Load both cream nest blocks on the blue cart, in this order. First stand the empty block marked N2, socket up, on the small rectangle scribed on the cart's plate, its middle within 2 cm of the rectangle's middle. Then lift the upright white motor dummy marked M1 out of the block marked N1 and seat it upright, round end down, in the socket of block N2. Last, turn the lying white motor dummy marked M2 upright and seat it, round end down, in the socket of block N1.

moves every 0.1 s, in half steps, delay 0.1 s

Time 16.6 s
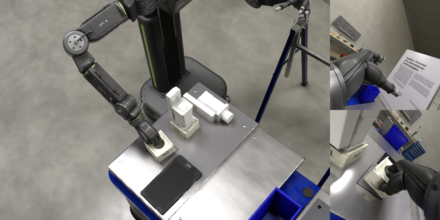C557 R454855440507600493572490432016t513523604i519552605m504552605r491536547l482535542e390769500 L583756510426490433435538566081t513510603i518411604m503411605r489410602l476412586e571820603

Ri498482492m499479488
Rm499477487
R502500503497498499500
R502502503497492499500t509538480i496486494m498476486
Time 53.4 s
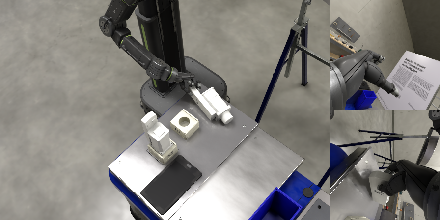C557 R497851498538573444583500556018t514523604i519553604m505555605r492534548l482534544e413808561 L583737511426490433435538566081t513510603i518411604m503411605r489410602l476412586e571800602

R547448516530534515500e554528496
R548450511529534513500i499483493r500501499l500501499e558532484
R548450506530534512500e564534474
R546450503532534511500e565532461
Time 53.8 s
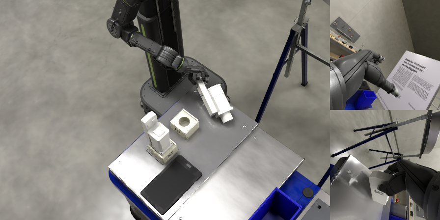C557 R505843500521585452592499539018t514523604i519553604m506556605r492535548l482535543e423813559 L583737511426490433435538566081t513510603i518411604m503411605r489410602l476412586e571800602

R545452497533534508500e567530449
R543452491532532507500e562526435
R545454485533532504500e549518410
R543454482534532503500e513500362
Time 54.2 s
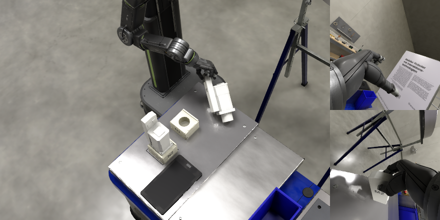C557 R512836500509593464598499522018t514523604i520553604m506556605r492535547l482535543e431817553 L583737511426490433435538566081t513510603i518411604m503411605r489410602l476412586e571800603

R540456477534532503500e487478326
R532458472533534501500e482462325
R523460465534534498500e490456350
R520460463533534497500e500456382
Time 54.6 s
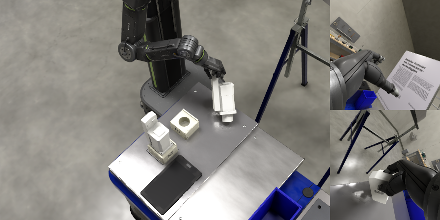C557 R519828496500599485600500500018t513524604i520553604m506556605r492535547l482535543e432813521 L583737510427490433435538566081t513510603i518411604m503411605r489410602l476412586e571800603

R519460461535532496500e504460405
R514458461534532494500e507464426
R508454458533532492500e505468441
R501450455532534491500t503538479i497484494m498477488r500501499e497470453
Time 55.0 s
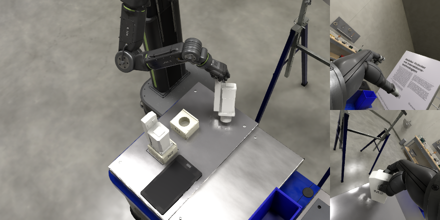C557 R522822490501600505598500480018t513524604i520553604m506556606r492535547l482535543e433807507 L583737510427490433435538566081t513510603i518411604m503411605r489410602l476412586e571800603

R493448453532534488500e489468458
R489446453531534486500e479466461
R484446454529532485500e474464464
R478446455529532485500e463458466
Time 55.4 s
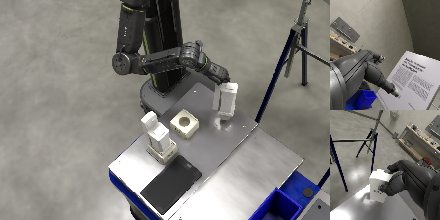C557 R522814484509597521593499463018t512524603i519553604m507557606r492536547l482535543e431802502 L583737510426490433435538566081t513510603i518411604m503411605r489410602l476412586e571800603

R472446456528532484500e451452469
R466448458528532481500e440444473
R462448460527534479500e432438480
R450450460528532484500t506537480m497476487e430440488
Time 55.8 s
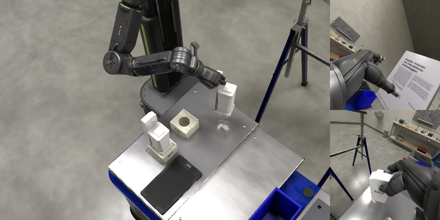C557 R518805476523591534584499446018t511524603i519553604m508557606r492536547l482535543e423795496 L583737510426490433435538566081t513510603i518411604m503411605r489410602l476412586e571800603

R431454457526528489500
R407466457525520499500
R389478459522512510500e427436511
R379490460521504516500e423416508
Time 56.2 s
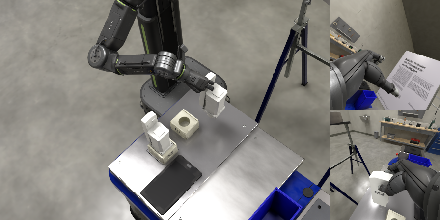C557 R506797468536582544573505432018t513524604i518554605m503556606r492536547l482535543e408783497 L583737510426490433435538566081t513510603i518411604m503411605r489410602l476412586e571800603

R376494464518500519500e430408507
R397504471515498517500e447422506
R430518484510498513500e467448503
R461524493505498509500
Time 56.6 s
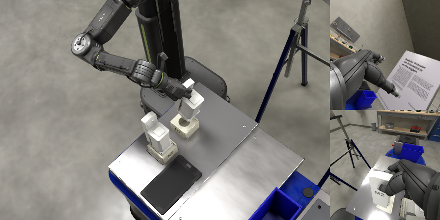C557 R488797462530580552571518432018t514524604i518554605m503555605r492536547l482535543e399773499 L583736510426490433435538566081t513510603i518411604m503411605r489410602l476412586e571800603

R482518497
R493508500
R497502502t502538480i499482493m502478488
hold
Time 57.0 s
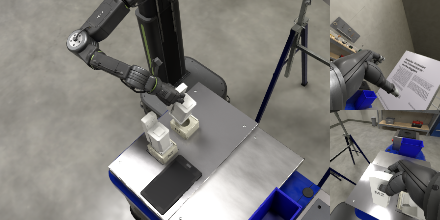C557 R483800460527580554571522433018t514524604i518554605m503555605r492536547l482535543e396770499 L583737510426490433435538566081t513510603i518411604m503411605r489410602l476412586e571800603

hold
hold
R499498503501500502500
hold
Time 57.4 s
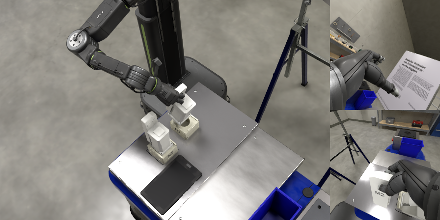C557 R483801461526580554571522433018t513524604i517554605m502555605r492536547l482535543e396770499 L583737510426490433435538566081t513510603i518411604m503411605r489410602l476412586e571800603

R501498502502500499500
R503502501501500495500t501537480m502478487
R503506498502500492500
R505508497501500490500
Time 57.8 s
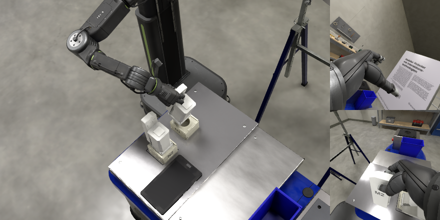C557 R483801460527579555571522433018t513524604i517554605m503556605r492536547l482535543e397770499 L583737510426490433435538566081t513510603i518411604m503411605r489410602l476412586e571801603

R507508496501500490500
R505512497i499484494m497475487
R505512497t510536481i499485494m496474486
R503508498
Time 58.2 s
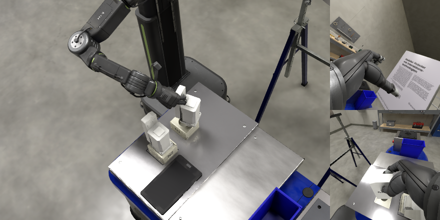C557 R484803459531577556572519434017t504525602i519552605m506558606r492536547l482535543e397772499 L583737510426490433435538566081t513510603i518411604m503411605r489410602l476412586e571800603

R504504500
R503504501t511536481
hold
hold
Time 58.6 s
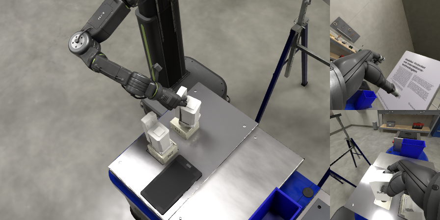C557 R485804459531577556572519433018t508524603i520552605m506557606r492536547l482535543e398772499 L583736511426490433435538566081t513510603i518411604m503411605r489410602l476412586e571800603

Rt509538480m498475486
hold
hold
R500496504
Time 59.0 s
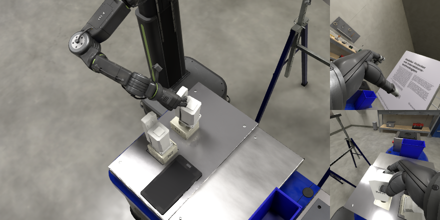C557 R485804458531577556572518433018t510523604i520552605m506556605r492536547l482535543e398772499 L583736510426490433435538566081t513510603i518411604m503411605r489410602l476412586e571800603

R502490503501500502500
R504488500506500506500
R508490493512502512500t509539479
R509494492512502512500
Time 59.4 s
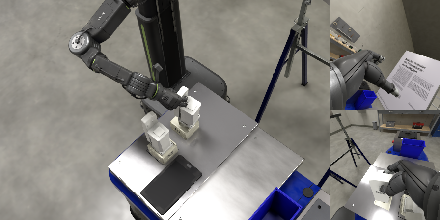C557 R485803458530576557572521434019t511523604i519553605m505556605r492536547l482535543e399770496 L583737510426490433435538566081t513510603i518411604m503411605r489410602l476412586e571800603

R508498493509502511500
R503498498
hold
hold
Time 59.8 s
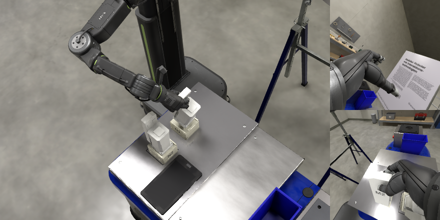C557 R486803457526575561570529434019t513523604i519553605m505555605r492536547l482535543e400766493 L583737510426490433435538566081t513510603i518411604m503411605r489410602l476412586e571801603

hold
hold
hold
R500496504
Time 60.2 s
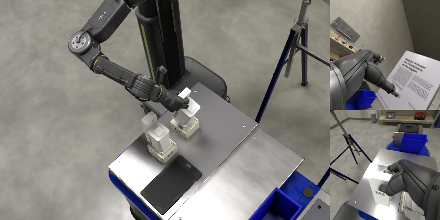C557 R486803457526575561570529434019t513523604i519553605m505555605r492536547l482535543e400766493 L583737510426490433435538566081t513510603i518411604m503411605r489410602l476412586e571801603

hold
hold
hold
R496506505503504498500
R493512504507508496500
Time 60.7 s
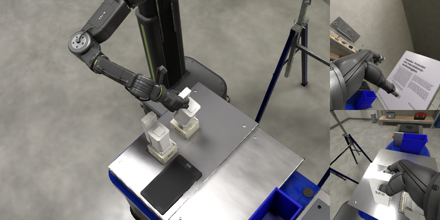C557 R486803457526575561570529434019t513523604i519553605m505555605r492536547l482535543e400766493 L583737510426490433435538566081t513510603i518411604m503411605r489410602l476412586e571800603

R497514499504508495500
R504510495500504496500
R507508496494500494500
R504506500489500490500m499477487
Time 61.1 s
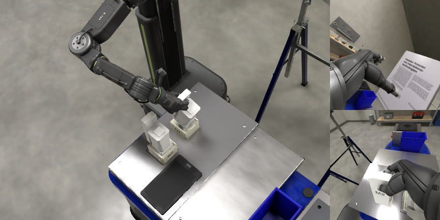C557 R486805456530573561568529433019t513523604i519553605m505555605r492536547l482535543e400768494 L583736510426490433435538566081t513510603i518411604m503411605r489410602l476412586e571800603

R493506511487500487500
R482506520486500485500
R482504520488500488500t503538479i498483493
hold
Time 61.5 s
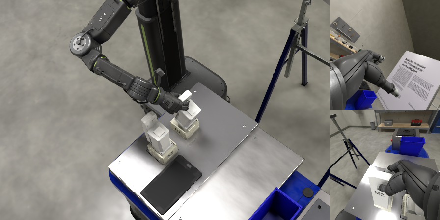C557 R486807457535574557570520431018t515523604i519553605m505555605r492536547l482535543e398773498 L583737510426490433435538566081t513510603i518411604m503411605r489410602l476412586e571800603

hold
hold
hold
hold
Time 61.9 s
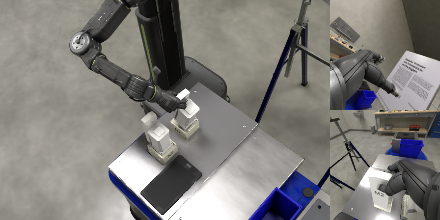C557 R485807458537575555570515431018t515523604i519553605m505555605r492536547l482535543e397775501 L583737510426490433435538566081t513510603i518411604m503411605r489410602l476412586e571800603

R496500509495498496500t501538479m499478488
R490498515490496492500
R484498521487496489500
R480500526486498488500
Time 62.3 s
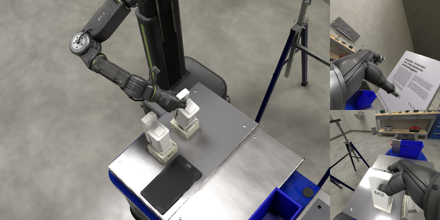C557 R484807459539576553572511431018t515523604i519554605m506555605r492536547l482535543e396778505 L583737510426490433435538566081t513510603i518411604m503411605r489410602l476412586e571801603

R474502527485498486500e484530556
R474504527485500486500e485528558
R480504521489500490500
Rt500538479
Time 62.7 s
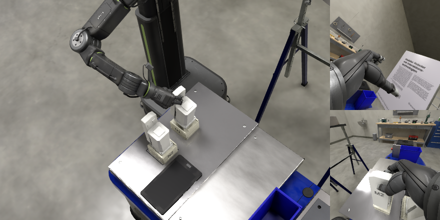C557 R480808462543577547573501431018t515523604i519554605m506555605r492536547l482535543e394781512 L583736510426490433435538566081t513510603i518411604m503411605r489410602l476412586e571800603

hold
hold
hold
R499496503499500498500
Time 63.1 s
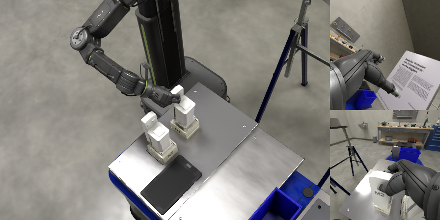C557 R479808464545577546572499431018t514524604i519554605m506555605r492536547l482535543e393783515 L583737510426490433435538566081t513510603i518411604m503411605r489410602l476412586e571800603

hold
hold
hold
hold
R493504511494504494500
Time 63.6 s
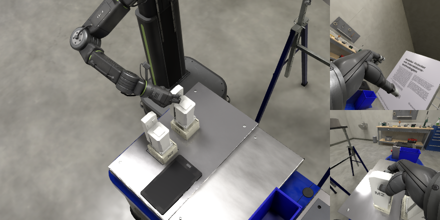C557 R479808464545577546572498431018t514524604i519554605m506555605r492536547l482535543e393783515 L583737510426490433435538566081t513510603i518411604m503411605r489410602l476412586e571800603

R484514521489506490500
R481522523489506490500
R486526520490504492500
R493526511
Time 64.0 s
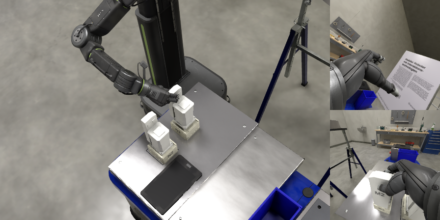C557 R477811466550577541570492429018t514524604i519554605m506555605r492536547l482535543e393786521 L583736510426490433435538566081t513510603i518411604m503411605r489410602l476412586e571800603

R499524505
R499518503
R499512503
R499506503t501538480i499484494m498477487
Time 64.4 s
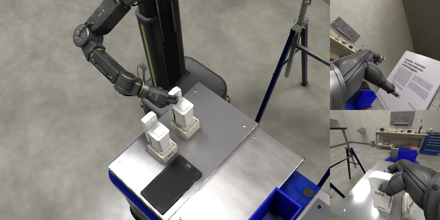C557 R477815467551576539570490429018t513524604i519554605m506555605r492536547l482535543e393788525 L583737510426490433435538566081t513510603i518411604m503411605r489410602l476412586e571800603

hold
hold
hold
R501498502
hold
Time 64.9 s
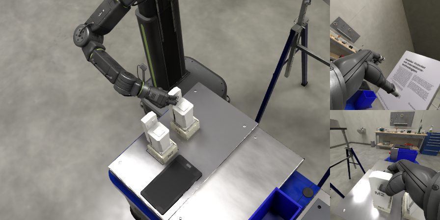C557 R476815466551576539570490429018t513524604i519554605m503555605r492536547l482535543e393789525 L583737510426490433435538566081t513510603i518411604m503411605r489410602l476412586e571800602

R499498503
hold
R499496503
hold
Rt500538480
hold
Rt500537481i498485494m501478488
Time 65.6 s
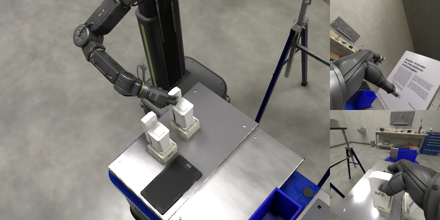C557 R476815466551576539570490429018t513524604i519553605m503555605r492536547l482535543e393788525 L583737510426490433435538566081t513510603i518411604m503411605r489410602l476412586e571800603

R499500503t499519494i500493498m501489495
Rt501500500i501500500m500499500
Rt501499500i501501500m500501500
Rt500499500i500502500m499501500
R502498503t499499500i500502500m499502500
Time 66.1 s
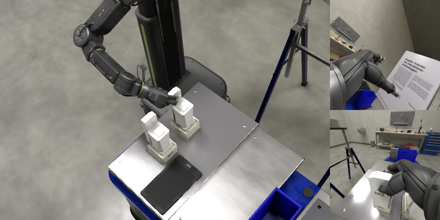C557 R476815466551576539570490429023t514521604i520555605m504557606r492536547l482535543e393789525 L583736510426490433435538566081t513510603i518411604m503411605r489410602l476412586e571800603

Rt499498500i500503500m500503500
Rt499493500i500508500m501508499r500499501l500499501
Rt500494500i500510500m502505499r500498505l500498504
Rt500496500i500507500r500499504l500499503
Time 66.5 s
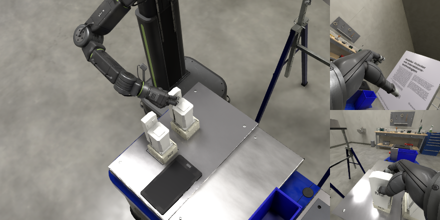C557 R477815466551576539570490429032t513517604i520561605m504562605r492535547l482535543e393789525 L583737510426490433435538566081t513510603i518411604m503411605r489410602l476412586e571800603

Rt500499500i500501500r500499506l501498503
R495490499t500495500i500504500m501505500l501499503
R488478491i500503500r500499504l501499503
R477458481
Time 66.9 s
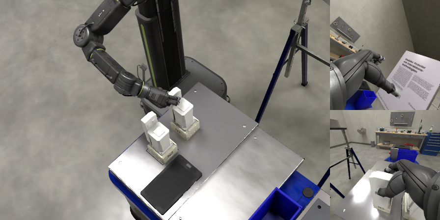C557 R476815466551576539570490429040t513513604i520566605m505566605r492534553l482532547e393788525 L583737510426490433435538566081t513510603i518411604m503411605r489410602l476412586e571800603

R469440472
R468418470l500500501
R474402476
R482392485
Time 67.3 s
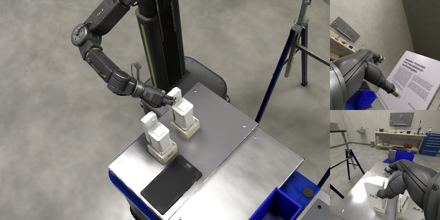C557 R472806462551576539570490429046t513510604i520568605m506569605r492533555l482532549e392786522 L583736510426490433435538566081t513510603i518411604m503411605r489410602l476412586e571800603

R492390495
R497404499t500494500i500506500m500506500
R499424503t500489500i500512500m500511500
R499450503t500484500i500516500m500516500
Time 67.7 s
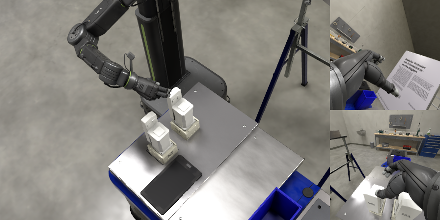C557 R470788459551577539570490429047t513509604i520569605m506570605r492533555l482532550e391780517 L583736510426490433435538566081t513510603i518411604m503411605r489410602l476412586e571800603

R500472504t500484499i500516499m500516500
Ri500510499
hold
hold
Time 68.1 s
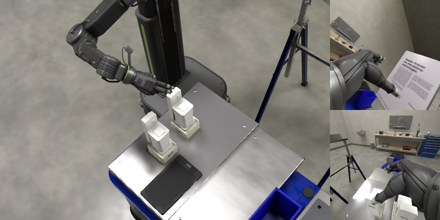C557 R470782459551576539570490429081t513490604i520589604m506589605r492533555l482532550e391779515 L583737510426490433435538566081t513510603i518411604m503411605r489410602l476412586e571800603

hold
hold
hold
hold
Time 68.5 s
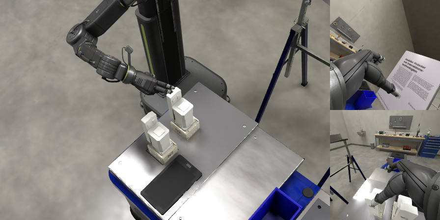C557 R470782459551576539570490429081t513490603i520589604m506589605r492533555l482532550e391779515 L583737510426490433435538566081t513510603i518411604m503411605r489410602l476412586e571800603

hold
hold
hold
hold
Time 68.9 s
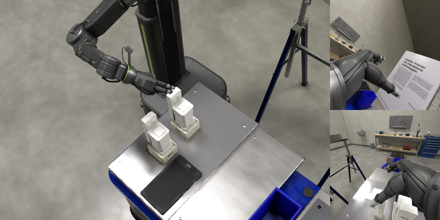C557 R470782459551576539570490429081t513490603i520589604m506589605r492533555l482532550e391779515 L583737510426490433435538566081t513510603i518411604m503411605r489410602l476412586e571800603

done
